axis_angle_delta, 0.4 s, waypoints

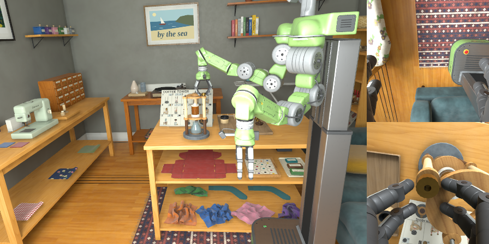R 534 -389 309, 0 0 -100, 97 23 0, 34, tips 18 -25 147, 18 25 146, -18 24 146, -18 -23 146. L 326 475 218, 1 0 -100, 0 -100 0, 126, tips 18 74 147, 18 -74 147, -18 -74 147, -18 74 147. Base. Camera 394 1386 685, 15 -94 -31, -99 -14 -5

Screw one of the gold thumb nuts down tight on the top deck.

right position: 1.2 1.1 0.0; rotation: 0.00 0.00 1.00 54.3; gripper: 3.3; thumb: 0.0 0.0 0.0; index: 0.0 0.0 0.0; middle: 0.0 0.1 0.1; ring: 0.0 -0.1 0.1
left position: 0.0 0.0 0.0
